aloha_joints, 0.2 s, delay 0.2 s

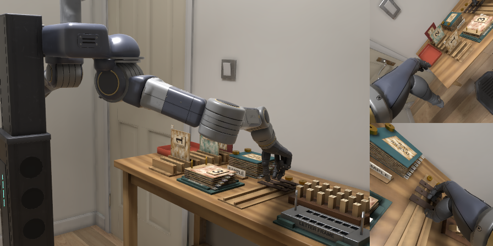R joints 60 75 -97 84 57 -47 30, 585 -302 42, 2 0 -100, 100 7 2, 29, tips 15 25 124, 24 68 125, 7 69 125, -10 40 66, -22 39 59. L joints 88 79 -46 131 98 -103 27, 307 276 259, -12 0 -99, -96 24 12, 96, tips 15 12 123, 21 -106 124, 4 -106 125, -13 -107 122, -28 -104 102. Torso joints 569. Base. Camera -396 -1170 443, 57 80 -18, 81 -58 2
[1.532, 1.382, -0.798, 2.282, 1.713, -1.792, 0.474, 1.00, 0.015, 0.012, 0.123, 0.021, -0.106, 0.124, 0.004, -0.106, 0.125, -0.013, -0.107, 0.122, -0.028, -0.104, 0.102, 1.052, 1.306, -1.690, 1.466, 1.002, -0.820, 0.520, 0.30, 0.015, 0.025, 0.124, 0.024, 0.068, 0.125, 0.007, 0.069, 0.125, -0.010, 0.040, 0.066, -0.022, 0.039, 0.059, 0.569, 0.000, 0.000, 0.000]

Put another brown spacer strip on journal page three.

[1.532, 1.382, -0.798, 2.282, 1.713, -1.792, 0.473, 1.00, 0.015, 0.012, 0.123, 0.021, -0.106, 0.124, 0.004, -0.106, 0.125, -0.013, -0.107, 0.122, -0.028, -0.104, 0.102, 1.049, 1.269, -1.706, 1.444, 0.969, -0.794, 0.519, 0.30, 0.015, 0.025, 0.124, 0.024, 0.068, 0.125, 0.007, 0.069, 0.125, -0.010, 0.040, 0.066, -0.021, 0.039, 0.059, 0.569, 0.000, 0.000, 0.000]
